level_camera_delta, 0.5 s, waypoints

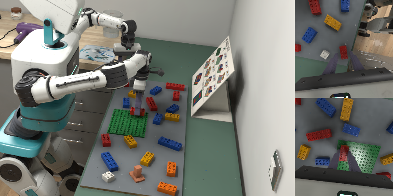R 44 981 1586, 0 100 0, -9 0 -100, 30. L -27 962 1885, 0 100 0, -97 0 -25, 48. Base. Camera 1024, 4 50 87, 100 -9 0

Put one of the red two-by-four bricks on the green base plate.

R502508501500500500490 L500499500 B500500500
